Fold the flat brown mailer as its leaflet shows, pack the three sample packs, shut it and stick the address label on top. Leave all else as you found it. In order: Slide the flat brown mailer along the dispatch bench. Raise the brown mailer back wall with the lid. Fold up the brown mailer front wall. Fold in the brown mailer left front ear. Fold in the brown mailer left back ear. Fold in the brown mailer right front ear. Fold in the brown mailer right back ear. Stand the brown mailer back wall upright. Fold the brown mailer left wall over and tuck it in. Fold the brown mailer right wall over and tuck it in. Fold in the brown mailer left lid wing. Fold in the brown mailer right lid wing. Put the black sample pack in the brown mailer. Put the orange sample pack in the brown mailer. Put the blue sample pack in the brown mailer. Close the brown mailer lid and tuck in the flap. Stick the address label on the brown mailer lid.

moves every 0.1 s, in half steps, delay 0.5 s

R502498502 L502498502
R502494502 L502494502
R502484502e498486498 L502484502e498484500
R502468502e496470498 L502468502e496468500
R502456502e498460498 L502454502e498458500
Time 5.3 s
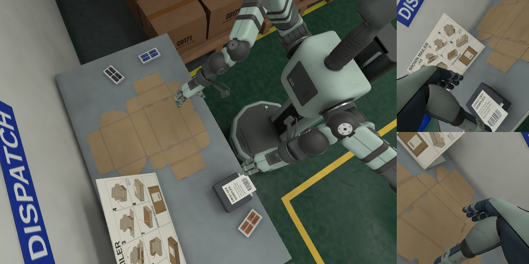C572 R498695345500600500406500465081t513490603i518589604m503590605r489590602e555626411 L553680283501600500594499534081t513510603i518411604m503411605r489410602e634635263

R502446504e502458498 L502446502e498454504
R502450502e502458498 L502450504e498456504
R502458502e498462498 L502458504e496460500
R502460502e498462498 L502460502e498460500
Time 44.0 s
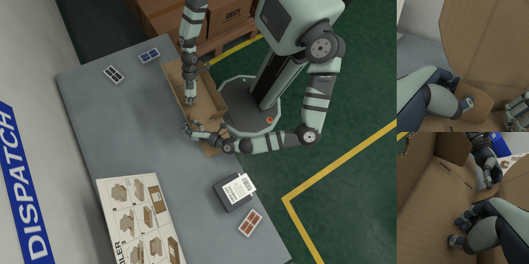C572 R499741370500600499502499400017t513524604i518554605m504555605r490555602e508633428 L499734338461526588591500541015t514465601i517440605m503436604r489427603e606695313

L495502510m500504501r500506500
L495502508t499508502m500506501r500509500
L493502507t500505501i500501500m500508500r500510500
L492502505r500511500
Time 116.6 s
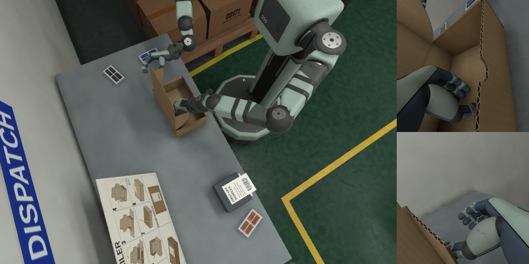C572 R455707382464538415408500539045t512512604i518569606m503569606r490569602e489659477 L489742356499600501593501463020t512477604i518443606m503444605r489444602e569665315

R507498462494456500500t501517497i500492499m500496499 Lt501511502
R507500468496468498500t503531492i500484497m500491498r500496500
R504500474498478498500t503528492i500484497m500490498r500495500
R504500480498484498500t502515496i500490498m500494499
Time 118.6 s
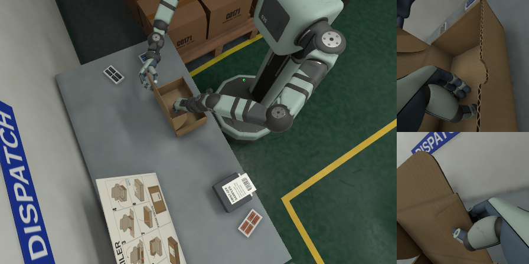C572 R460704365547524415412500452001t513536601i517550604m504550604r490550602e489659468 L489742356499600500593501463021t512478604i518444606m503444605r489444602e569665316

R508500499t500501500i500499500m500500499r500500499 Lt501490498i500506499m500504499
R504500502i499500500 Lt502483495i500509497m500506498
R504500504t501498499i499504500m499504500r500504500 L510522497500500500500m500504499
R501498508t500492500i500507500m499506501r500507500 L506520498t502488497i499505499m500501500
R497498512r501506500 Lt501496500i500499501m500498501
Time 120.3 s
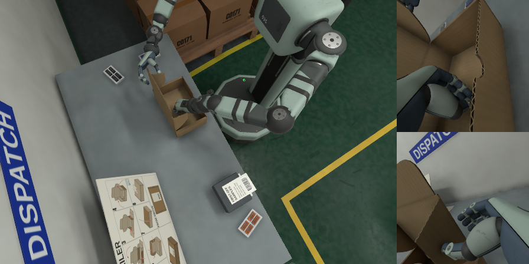C572 R457706375547524415412500452046t513508604i518567606m503567606r489566602e489658475 L490743356498600500593502463001t513465601i517452603m504450603r489444602e569666315

R502500498
hold
hold
R500498500 L508514499
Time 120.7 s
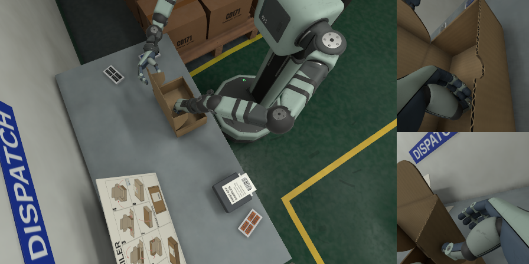C572 R457706375547524415412500452046t513510604i517568606m503569606r489569602e489658476 L490743356498600500593502463003t513466601i517451603m504448603r489444602e569666315

R497496508 L508496499
R495494518 L510468499
R491492531 L512420505e511460489
R486490545502500502500t499499501i500502500m500501500r500501500 L523386508t500503501i500499501e519446484
R467498564517496513500t499497501i500503500m500503500r500503500 L553392490500496504500e553450470
R448512576534492527500t500499500i500501500m500501500r500501500 L583416469502494506500e590468455
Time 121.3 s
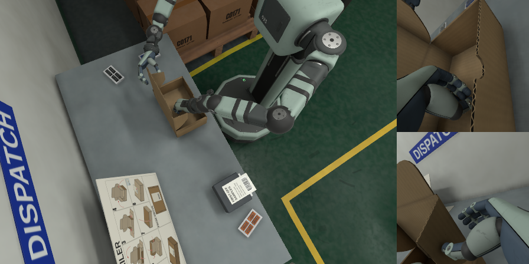C572 R457706375547524415412500452046t513510604i517568606m503569606r489569602e489658475 L490743356499600500593501463006t513467602i517450603m504447604r489444602e569665315

R440524569545488536500t500497500i500503500m500504500r500504500 L604446450503490510500
R441530557553486540500m500503500r500503500 L613466441505488512500
R446528550551486540500t500496500i500504500m500504500r500504500 L607476444505488512500
R456522545543488534500 L588478457503492510500
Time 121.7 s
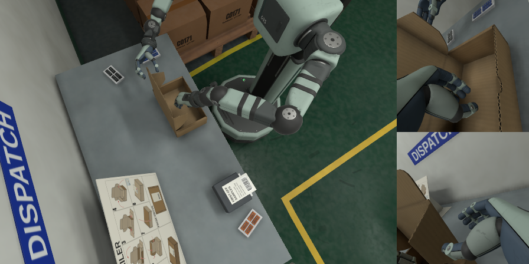C572 R454705383547527416413500451048t513509605i518569606m503569606r489570602e490656480 L494725356499600500593501464018t512476604i517445605m504445605r489444602e572658312

R473514530526492520500 L552486478502496504500
Rr500501500
hold
hold
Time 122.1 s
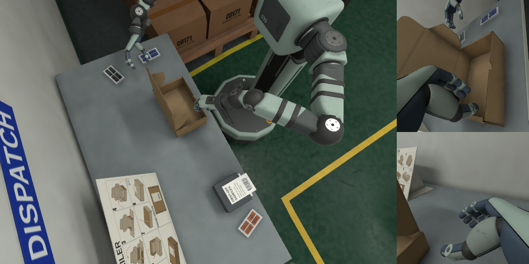C572 R440711398541565436418495443054t512506605i518573606m503573606r489573602e490648480 L516714345490600502595510472019t512477605i517445606m504445605r489444602e598653303

L502500500
hold
R506498500 L506498500
R506498502 L506498498
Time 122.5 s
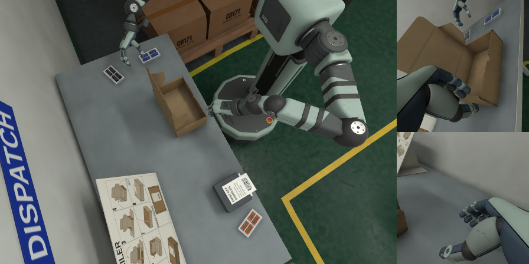C572 R435714403535579449422495438058t513504605i518575606m503575606r489575602e490644475 L525711341487599503596514474019t512477605i517445606m504445605r489444602e615654302

hold
hold
hold
B505503500
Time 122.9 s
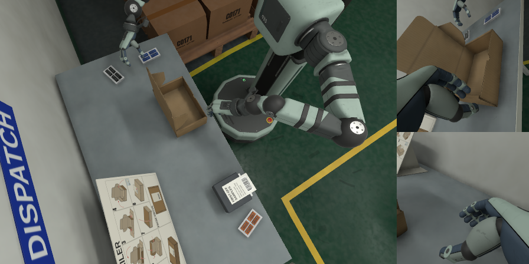C572 R435714403535579449422495438058t513504605i518575606m503575606r489576602e490644475 L525712341487599503596513474019t512477605i517445606m504445605r489444602e615654302

B515509500
B527517500
B537523500
B540525501
B537524501
